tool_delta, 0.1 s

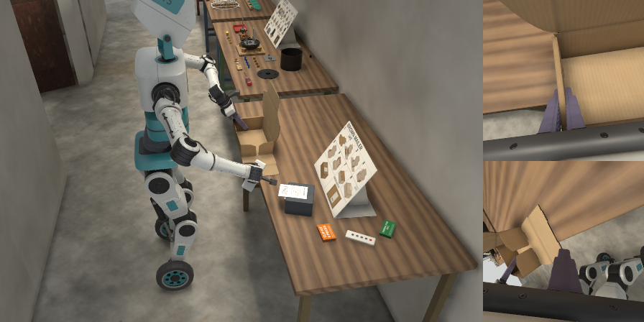R 47 1189 1480, 3 67 74, -49 66 -57, 0. L 8 1191 1914, 54 83 9, 17 0 -99, 9. Base. Camera 2039, -1 60 80, 100 1 0

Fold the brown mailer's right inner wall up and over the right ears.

R506513524499500496504 L500500502500500500491 B500500500
